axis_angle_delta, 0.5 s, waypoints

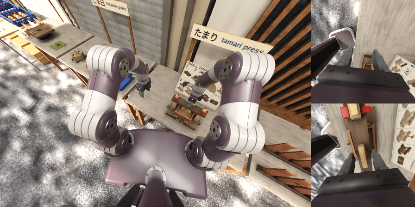R 397 -191 232, 0 0 -100, 91 -42 0, 51. L 421 139 259, 0 0 -100, 90 -43 0, 58. Base. Camera 7 8 872, 48 6 -88, 13 -99 0

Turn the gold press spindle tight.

right position: -1.0 -5.0 5.6; rotation: -0.02 -0.97 -0.23 0.1; gripper: 9.4
left position: 0.0 0.0 0.0
